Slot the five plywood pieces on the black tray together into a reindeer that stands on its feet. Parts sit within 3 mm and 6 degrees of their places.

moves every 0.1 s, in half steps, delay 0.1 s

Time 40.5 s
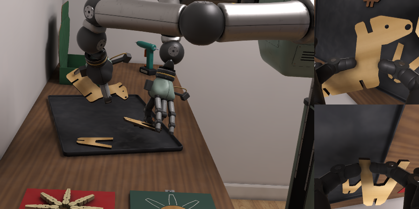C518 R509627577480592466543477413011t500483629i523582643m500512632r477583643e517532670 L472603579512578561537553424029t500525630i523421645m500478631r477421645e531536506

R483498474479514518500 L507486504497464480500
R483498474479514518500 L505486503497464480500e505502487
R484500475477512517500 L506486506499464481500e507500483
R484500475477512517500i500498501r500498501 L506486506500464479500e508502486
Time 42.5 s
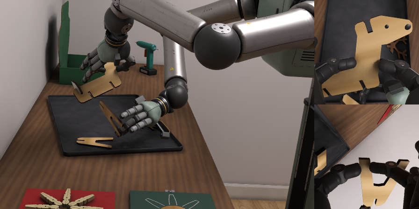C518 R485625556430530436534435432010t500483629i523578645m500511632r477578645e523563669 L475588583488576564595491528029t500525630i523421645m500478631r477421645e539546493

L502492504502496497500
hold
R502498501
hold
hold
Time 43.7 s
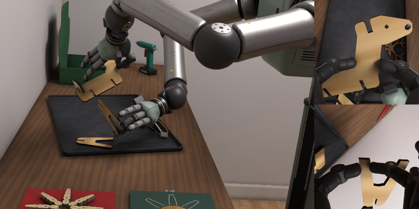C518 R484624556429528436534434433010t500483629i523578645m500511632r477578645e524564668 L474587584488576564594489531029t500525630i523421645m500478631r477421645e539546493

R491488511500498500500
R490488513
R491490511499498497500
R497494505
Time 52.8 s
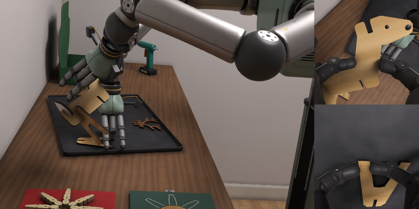C518 R477642578504599486524486404012t500482628i523600632m500511630r477598634e518532638 L468587539469575558580489559029t500525630i523421645m500478631r477421645e558545472

hold
Rt500501501i500495503m500498500r500496503
Rt500503500i500497502m500496499r500499501
R503496502i500497502
R502492504i500497502m500495498
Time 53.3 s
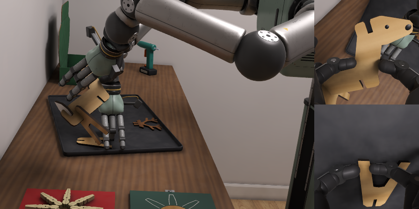C518 R477641577504599485524485404012t500482628i523595635m500511630r477596635e518532639 L468587539469575558580489559029t500525630i523421645m500478631r477421645e558545472

R502488504t500504499i500498502r500501499
R503484502i500498501m500493497
R505478503t500505498i500498501m500492496r500499500
R508472502499500502500i500498501m500491496
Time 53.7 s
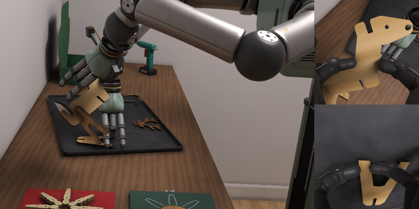C518 R477640577504599486524485404011t500482629i523593637m500511631r477596635e518531639 L468587539469575558580489559029t500525630i523421645m500478631r477421645e558545472

R514464503496500502500t500506497i500497502m500490495
R521456503495500502500t500507496i500497502m500489494r500502499
R535448504490500506500t500508496i500496502m500488493r500502498
R552444502485500510500e498460568
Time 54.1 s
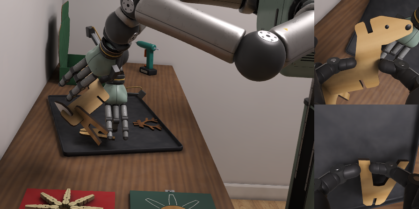C518 R480632578502599484524484404011t500482629i523590638m500511631r477592638e517526645 L468587539469575558580489559029t500525630i523421645m500478631r477421645e558545472

R568446497480498514500i500497502m500487492r500499500
R579448490475498516500t500509495i500497502m500486491r500495503
R580456481471500518500t500510495i500496502m500485491r500493504
R572464474469500519500i500496502r500493504
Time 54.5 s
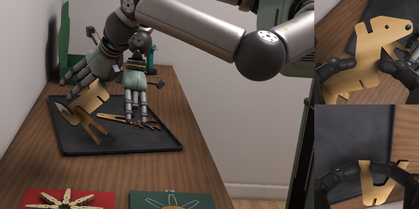C518 R493621576493595470527473408011t500483629i523586641m500511631r477592637e517518662 L468587540469575558580489559029t500525630i523421645m500478631r477421645e558545472

R563474466469498519500t500511494i500496502m500484490r500493504
R554482462468498521500i500497502m500483489r500494503
R543488456468500521500i500496502m500482489r500494503e499536518
R535492451468500521500
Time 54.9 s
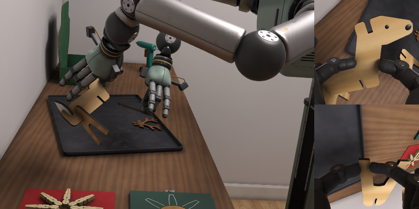C518 R506614568479583449532457416011t500483629i523582643m500511632r477583642e518522673 L468587539469575558580489559029t500525630i523421645m500478631r477421645e558545472

R522498446469500522500i500497501r500497502
R513506441469500522500
R503510433468500523500e499578486
R491512431468500523500e502580471
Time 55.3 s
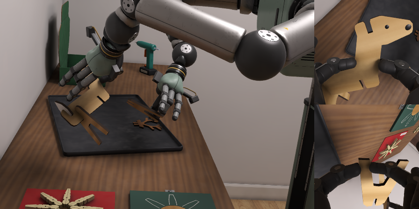C518 R511613556467565432539444427010t500483629i523578644m500511632r477579644e518534673 L468587539469575558580489559029t500525630i523421645m500478631r477421645e558545472

R480516429469500522500e504576461
R469518432473502519500e507574451
R463514440477502517500e508558449
R462510449480500514500
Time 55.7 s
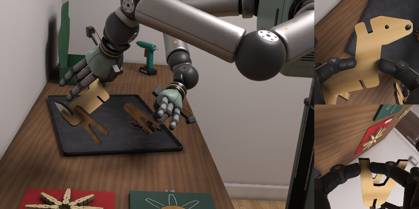C518 R506616540457544422547437438010t500483629i523578644m500511632r477579645e519550665 L468587539469576558580489559029t500525630i523421645m500478631r477421645e558545472

R463504461486500513500
R466502474490500510500
R473498483492500507500 L502496504
R483498490494500503500
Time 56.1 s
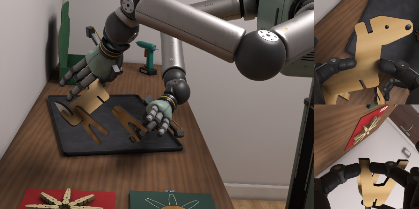C518 R498618531453532418553435445010t500483629i523578644m500511632r477579645e520557657 L468587539469576558580489559029t500525630i523421645m500478631r477421645e558545472

R493496496
hold
hold
hold
R501498503
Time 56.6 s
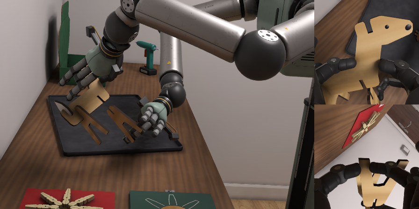C518 R495618530452529417554435447010t500483629i523578644m500511632r477579645e521558656 L468587540469575558580489559029t500525630i523421645m500478631r477421645e558545472

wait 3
R494492506500498500500
R489488507
R489486507500498500500
R492488507e495486504
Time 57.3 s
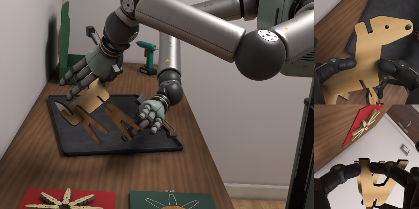C518 R493617531453529416554434447010t500483629i523578644m500511632r477579645e520557657 L468587540469575558580489559029t500525630i523421645m500478631r477421645e558545472

R494492506498498499500e496488500
Re498496499
hold
hold
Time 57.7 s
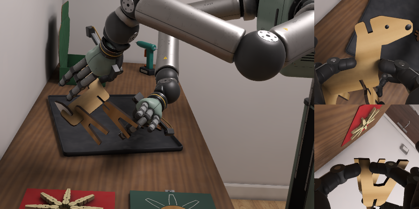C518 R492616531454529416554434448010t500483629i523578644m500511632r477579645e520555658 L468587540469575558580489559029t500525630i523421645m500478631r477421645e558545472

R503498502
R502496501
R499494502502500501500
R494492503
R489488507
R486488508
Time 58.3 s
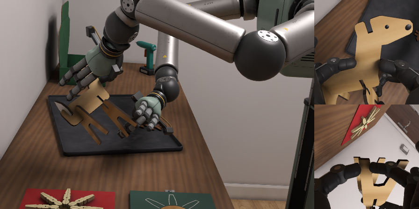C518 R491615531454529416554434448010t500483629i523578644m500511632r477579645e519554658 L468587539469575558580489559029t500525630i523421645m500478631r477421645e558545472

R485486510
R486486508
R487486507
R489488507
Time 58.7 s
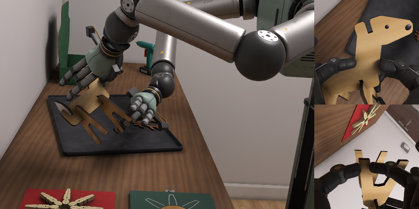C518 R487612533454529416554434448010t500483629i523578644m500511632r477579645e519552660 L468587540469575558580489559029t500525630i523421645m500478631r477421645e558545472

R489488507
R489488507
R492490507
R493492505
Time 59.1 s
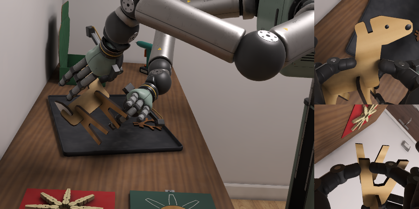C518 R485610534454529416554434448010t500483629i523578644m500511632r477579645e519551661 L468587540469575558580489559029t500525630i523421645m500478631r477421645e558545472

R494492506
R495492504
hold
R501498503
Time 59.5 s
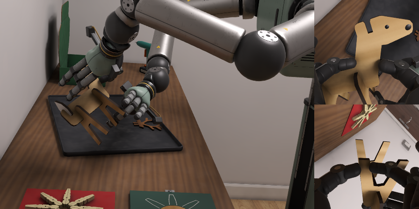C518 R483609534454529416554434448010t500483629i523578644m500511632r477579645e518550662 L468587540469575558580489559029t500525630i523421645m500478631r477421645e558545472

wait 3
Rt500506497m500491495
R502498501501500498500t500499500m500499500
Rm500501500
R502496504
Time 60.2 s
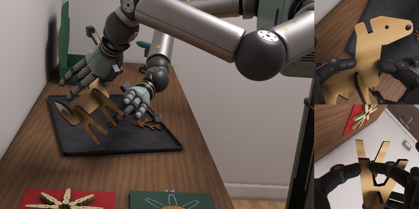C518 R483609534455530416554434447011t500483629i523578644m500511632r477579645e518550662 L468587540469575558580489559029t500525630i523421645m500478631r477421645e558545472

R506494510499500502500t500498500m500502500
R511492518t500497500i500504498m500504500r500504498e500494509
R516490525t500494500i500509496m500508499r500509495e499488518
R518488533t500492500i500516491m500510499r500514492 L502498504
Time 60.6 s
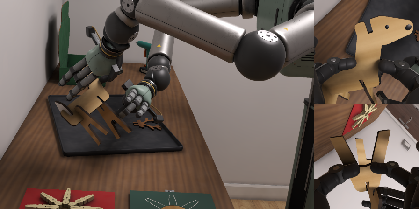C518 R484608537454529416554434448015t500481629i523580644m500514632r477580644e518549664 L468587540469575558580489559029t500525630i523421645m500478631r477421645e558545472

R523486541501500498500t500490501m500511499r500514492 L500500512
R527482550t500492500i500512492m500509499r500513491 L497502526
R531480559506500497500t500495500i500509493r500510492e505470551 L495508541497500501500
R536482566510500494500t500499500i500508494r500507494e508462555 L493510553495502504500
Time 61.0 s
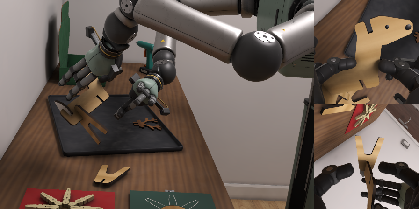C518 R489605546454531417553434447036t500472629i523596635m500525631r477596634e519546672 L467588543469576557580489559029t500525630i523421645m500478631r477421645e556546473

R537480573511500493500e511452561 L488512569492504507500
R539482577514500492500e516450564 L484514581491504508500
R538482579517500491500i500501499r500502499e518444561 L482512589490504510500
R537484581518502489500 L483512591487506511500
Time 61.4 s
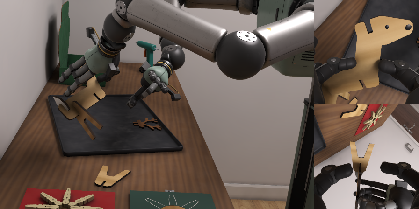C518 R497601562456541420550437440038t500471629i523602630m500527630r477602630e522536686 L463591558467577554582496557029t500525630i523421645m500478631r477421645e550547480

R534486581521502487500 L485514592487506511500e452500560
R533486580522500485500 L485516592487506511500e456496562
R530490581524500486500 L484518590484508512500
R526494579527502485500r500502498 L485520588484508512500t500489495m500519489
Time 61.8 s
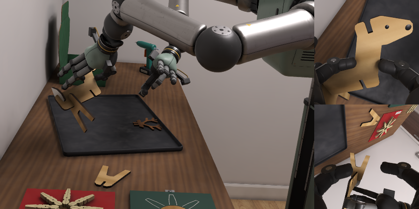C518 R505599579461556427544442431038t500471629i523602629m500527630r477601631e528523698 L459595578463580548585508552029t500525630i523421645m500478631r477421645e540547492

R523498577528502483500e529454530 L485530588484508512500
R519500573529502482500e524466523 L486536582484508512500
R513504567529504482500e517460510 L490544563489506512500
R507508561529504484500 L497548542498504512500
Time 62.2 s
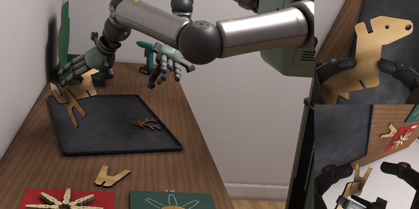C518 R510599595468574440536452421038t500471629i523602629m500527630r477601631e534513706 L455602596459582541587521545029t500525630i523421645m500478631r477421645e532547508

R503514552529502484500 L509536508509502517500
R498516545529502482500 L521516482519500522500
R493522537528502483500 L529502468526500526500
R489526535529502484500 L532498468528500527500e565546413
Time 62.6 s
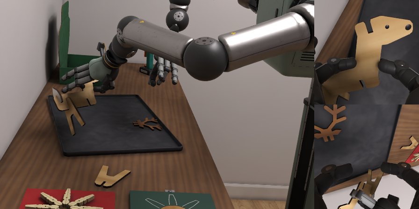C518 R510603607477587457530464412038t500471629i523602629m500527630r477601631e536506705 L457609598449572547584529546029t500525630i523421645m500478631r477421645e536556505

R484530532529502484500 L529496468528500527500e568544424
R478534527527504485500 L528496470529500526500e571546435
R475542520527504485500 L530500471529500526500
R472544514526502487500 L530500471528500527500
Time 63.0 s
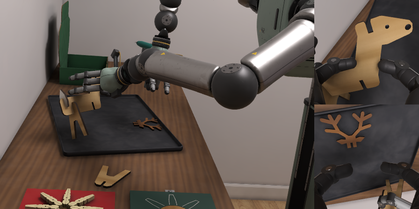C518 R506611614487596476525480405038t500471629i523602629m500527630r477601631e531503695 L463608591437550560578535552029t500525630i523421645m500478631r477421645e550566488

R471546507523502488500e465510423 L529502468528500527500
R471546502519502490500 L528502470526500526500
R477544501516502493500 L526504474525500525500
R479540500513500493500 L524506477522500522500
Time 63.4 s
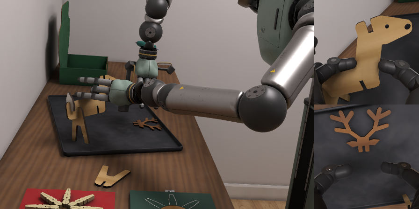C518 R499621616496600493523494403038t500471629i523602629m500527630r477601631e524505680 L469608585430524568571538559029t500526630i523421645m500479631r477421645e565575479

R484536500509500496500e481536464 L520506481520500518500
R489530499506502497500e486542485 L515506486516498516500
R494524499 L512504491512498511500m500517491
R496516500503500499500 L510502494508500507500
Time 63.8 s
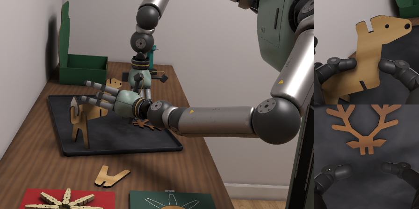C518 R496629616500600499522499402038t500471629i523602629m500527630r477601631e520512672 L473610581428506569565539565029t500526630i523421645m500479630r477421645e573581478

R497506501 L506498497504500505500
hold
hold
hold
hold
